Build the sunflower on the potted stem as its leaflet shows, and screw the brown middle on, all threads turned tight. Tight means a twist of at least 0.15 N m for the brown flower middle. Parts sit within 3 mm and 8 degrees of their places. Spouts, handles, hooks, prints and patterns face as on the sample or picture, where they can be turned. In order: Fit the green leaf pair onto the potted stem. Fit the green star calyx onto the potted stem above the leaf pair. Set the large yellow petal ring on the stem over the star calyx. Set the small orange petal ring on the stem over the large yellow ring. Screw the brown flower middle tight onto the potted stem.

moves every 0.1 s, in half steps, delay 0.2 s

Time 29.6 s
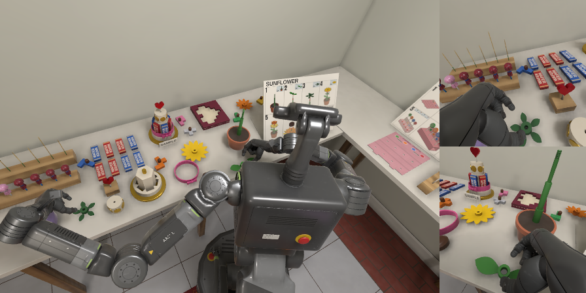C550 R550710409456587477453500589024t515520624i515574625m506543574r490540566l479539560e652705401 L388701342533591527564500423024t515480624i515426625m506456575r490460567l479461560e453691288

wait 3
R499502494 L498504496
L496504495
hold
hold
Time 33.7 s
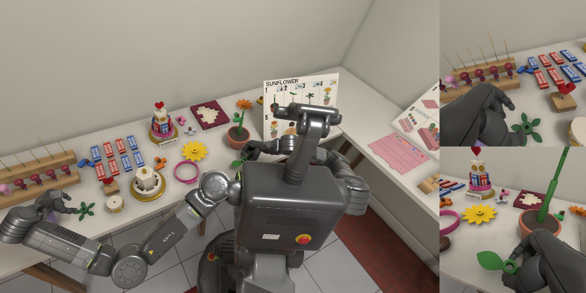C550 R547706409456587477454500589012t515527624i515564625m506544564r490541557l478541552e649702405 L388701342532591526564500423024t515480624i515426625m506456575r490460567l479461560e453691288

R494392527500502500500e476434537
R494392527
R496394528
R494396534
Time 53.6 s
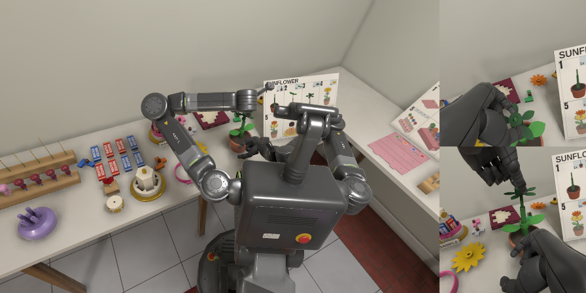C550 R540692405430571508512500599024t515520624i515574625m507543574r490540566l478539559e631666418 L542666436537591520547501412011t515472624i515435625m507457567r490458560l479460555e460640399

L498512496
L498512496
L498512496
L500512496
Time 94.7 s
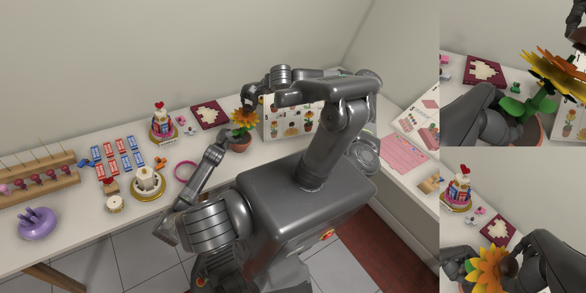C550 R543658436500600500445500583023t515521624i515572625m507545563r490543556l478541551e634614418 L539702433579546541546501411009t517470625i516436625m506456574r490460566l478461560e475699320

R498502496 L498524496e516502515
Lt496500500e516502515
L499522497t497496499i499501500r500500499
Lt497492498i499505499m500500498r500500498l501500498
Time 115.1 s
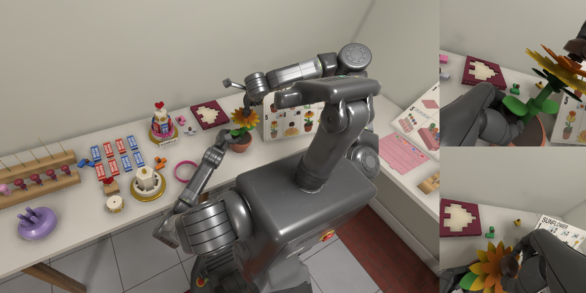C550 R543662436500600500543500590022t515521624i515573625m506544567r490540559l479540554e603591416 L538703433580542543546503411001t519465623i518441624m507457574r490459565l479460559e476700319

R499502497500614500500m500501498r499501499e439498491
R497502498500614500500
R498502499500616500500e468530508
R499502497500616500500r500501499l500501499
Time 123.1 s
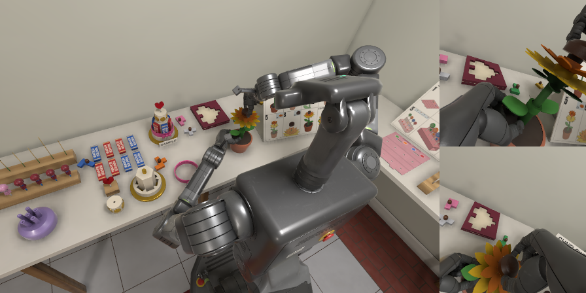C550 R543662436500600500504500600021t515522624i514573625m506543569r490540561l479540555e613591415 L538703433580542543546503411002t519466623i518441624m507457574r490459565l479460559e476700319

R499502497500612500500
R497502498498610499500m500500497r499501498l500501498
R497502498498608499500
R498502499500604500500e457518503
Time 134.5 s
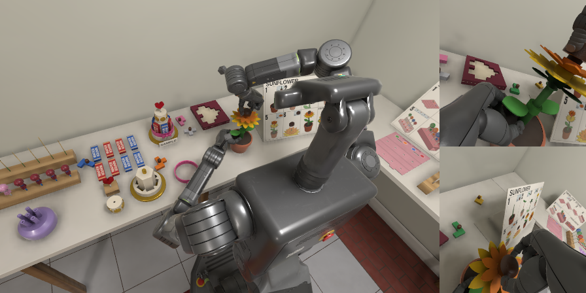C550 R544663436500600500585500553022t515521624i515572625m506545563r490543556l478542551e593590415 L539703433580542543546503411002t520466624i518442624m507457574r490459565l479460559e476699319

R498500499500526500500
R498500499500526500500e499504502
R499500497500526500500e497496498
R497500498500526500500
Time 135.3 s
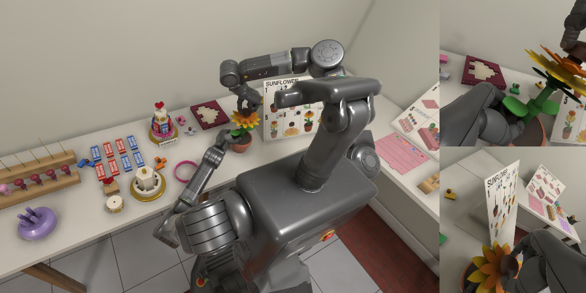C550 R544663436500600500598500521022t515521624i515572625m506545563r490543556l478542551e588590413 L539703433580542543546503411002t520466624i518442624m507457574r490459565l479460559e476699319

R498500499500556500500
R498500499500564500500
R498500499500560500500
R498500496500546500500
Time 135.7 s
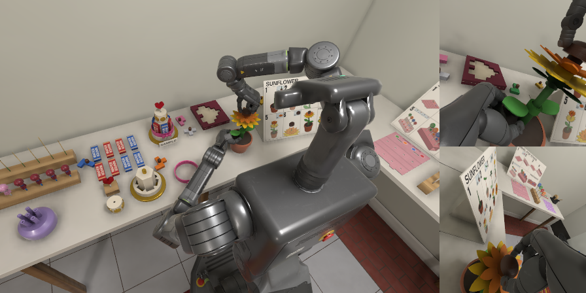C550 R544663436500600500599500486022t514521624i515572625m506545563r490543556l478542551e586593414 L539703433580542543546503411002t520466624i518442624m507457574r490459565l479460559e476699319

R498500496500530500500t504524494
R499500497500522500500
R498500499500520500500
R499502497500494500500
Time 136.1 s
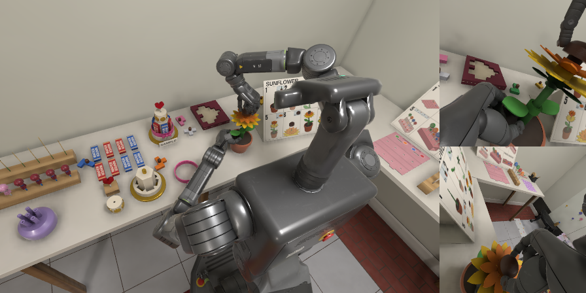C550 R544663435500600500593500462022t515521624i515572625m506545563r490543556l478542551e585595415 L539703433580542543546503411002t520466624i518442624m507457574r490459565l479460559e476699319

hold
hold
hold
hold
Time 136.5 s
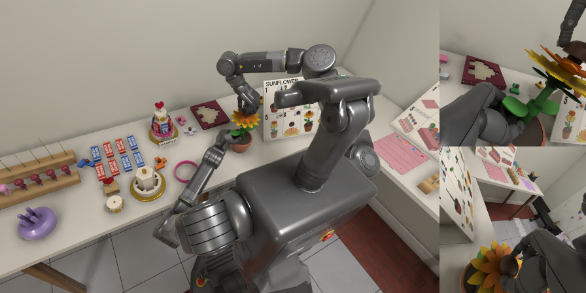C550 R544663435500600500593500464022t516521624i515572625m506545563r490543556l478542551e586595415 L539703433580542543546503411002t520466624i518442624m507457574r490459565l479460559e476699319

R499500497500508500500
R499500497500520500500
R498502499500542500500
R498502499500560500500
R499500497500566500500
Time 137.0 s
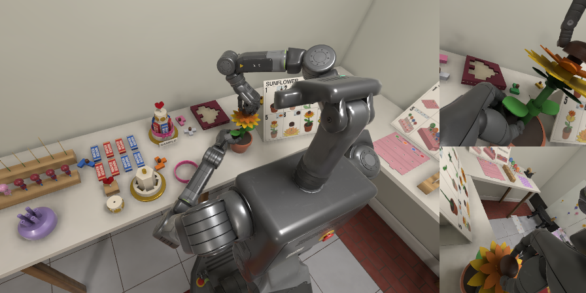C550 R544663436500600500585500448022t513521624i516572625m506545563r490543556l478542551e586596416 L539703433580542543546503411002t520466624i518442624m507457574r490459565l479460559e476699319

R499502497500490500500
R498502496500464500500t513524494
hold
hold
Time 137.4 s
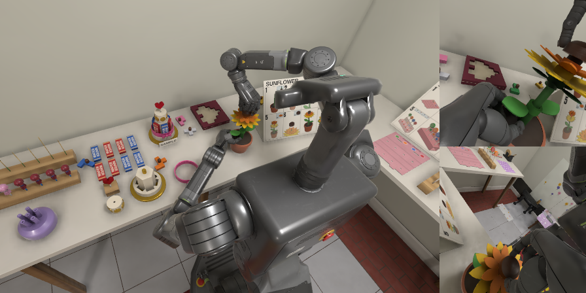C550 R544663436500600500584500446022t512521624i516571625m506545563r490543556l478542551e587597416 L539703433580542543546503411002t520467624i518442624m507457574r490459565l479460559e476699319

hold
R498502499500504500500
R498502499500508500500
R498502499500512500500t509524494i502478494
R498502499500514500500
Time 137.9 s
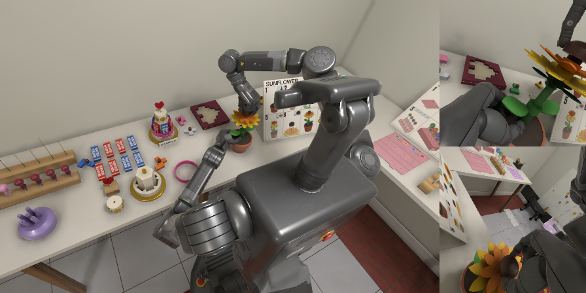C550 R544663435500600500584500445022t512521624i516571625m506545563r490543556l478542551e587597416 L539703433580542543546503411002t520466624i518442624m507457574r490459565l479460559e476699319

R498502499500514500500
R499502497500512500500
R498502496500508500500t512524494
hold
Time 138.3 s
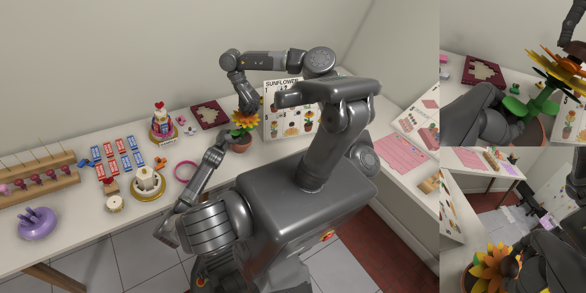C550 R544663436500600501580500440022t511521624i516571625m506545563r490543556l478542551e587597416 L539703433580542543546503411002t520466624i518442624m507457574r490459565l479460559e476699319

Rt514524494i501479494
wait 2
R498500499t507512498i500489498 L497536493t495504501i498494502
Rt499500500i501500500 L497534493t495505501i498493502
R498498499t500499500i500501500 L497530493t495507501i497491502m500500501r500501501l500501501
R498496496t501499500i500501500 L497526493t495508501i498490502
R498486496t501498500i500501500 L497514493t495509501i498489502
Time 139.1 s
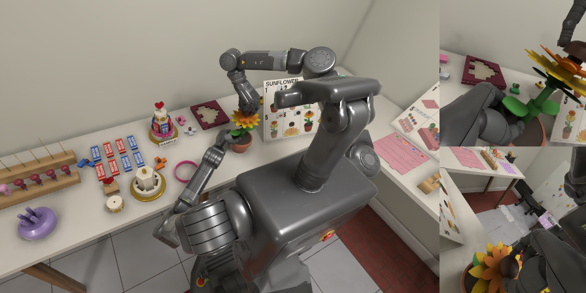C550 R544663436500600500579500439024t510520624i517572626m506545563r490543556l478542551e587597416 L539703433580543543546503411002t520467624i518442624m507457574r490459565l479460559e476699319

R500474496t501497500i500502500 L494502491t493508501i497488502
R505456484t502492500i500508500m500499504r500498503l500500502e517480496 L471490482t493508500i497487501
R512442467t503492500i499509500m500498507r500499503l500499503e529468492 L446482470t493506500i496490501
R523444439t503495500m500498507r500498506l501497504e550462492 L419478455i497496500
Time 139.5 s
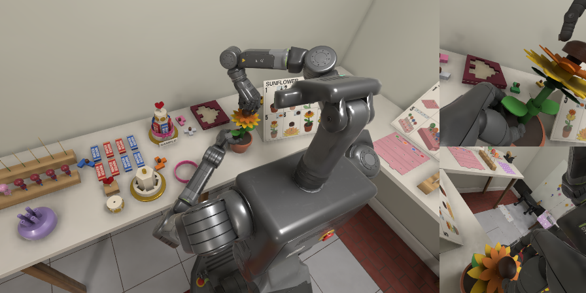C550 R544659435500600500578500438028t511517624i517575626m506545563r490543556l478542551e588594415 L538702432579545542546501411013t518474625i516433626m507457574r490460566l478461560e474699319

R533456416m500500506r500499504l501498505e566466493 L408476448t500499500i500503500
R539468411m500501504r500500504l500500503e566470493 L409474449t502497500i501505500
R535478420m500501503r500500502l500500503 L421474456t503497500
R526484441r500500502 L441476469t502498500
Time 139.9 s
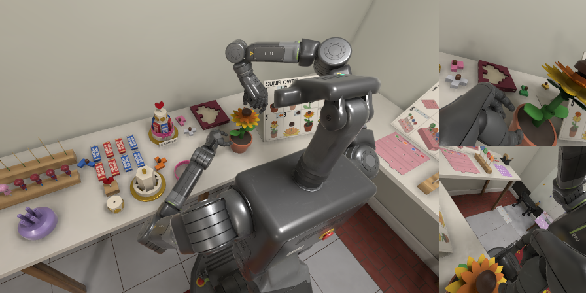C550 R549649424500600501579501438038t514510624i516583626m506543572r490541562l479539557e598585412 L523697424579546541546501411019t513477624i514429626m507457574r490460566l478461560e459694309

R516490460 L461484479
R506496480r500500502l500500501 L480492490
R501500491r500499501
Rr500499501
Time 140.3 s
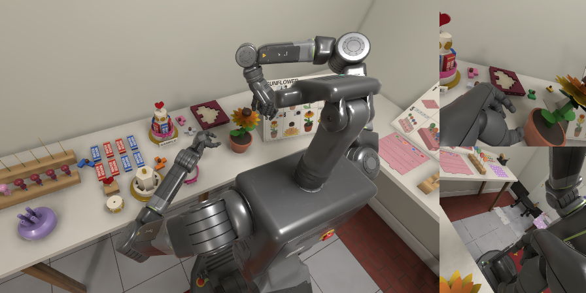C550 R554645413500600501579500438038t515510624i516583626m506544574r490541565l478539559e603582411 L512693419579546541546500411016t515475624i515431626m507457574r490460566l478461560e451688304

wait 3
L498502496
R496500495
hold
hold
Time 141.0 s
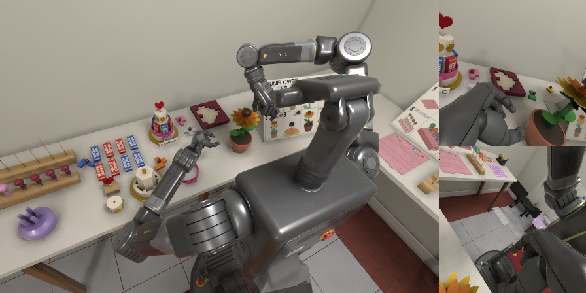C550 R554645413500600500578500438038t515510624i516583626m506544574r490540566l478539559e603582411 L512693419579545541546500411016t515475624i515431626m507457574r490460566l478461560e451688304

hold
hold
hold
hold
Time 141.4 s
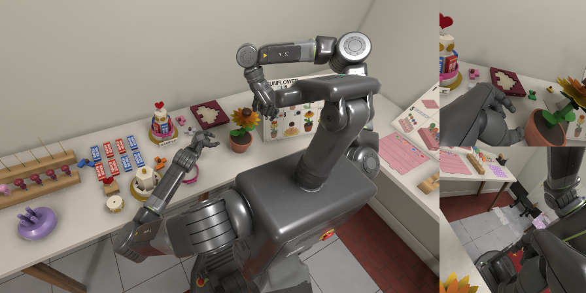C550 R554645413500600500578500438038t515510624i516583626m506544574r490540566l478539559e603582411 L512693419579545541546500411016t515475624i515431626m507457574r490460566l478461560e451688304

hold
hold
hold
hold
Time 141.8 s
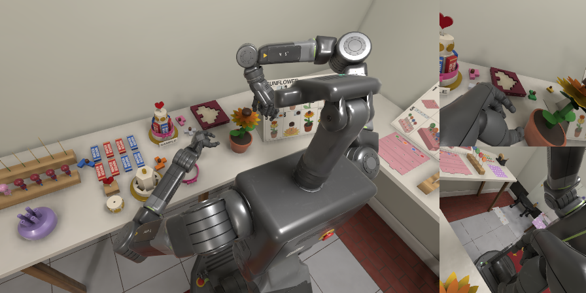C550 R554645413500600500578500438038t515510624i516583626m506544574r490540566l478539559e603582411 L512693419579545541546500411016t515475624i515431626m507457574r490460566l478461560e451688304

done
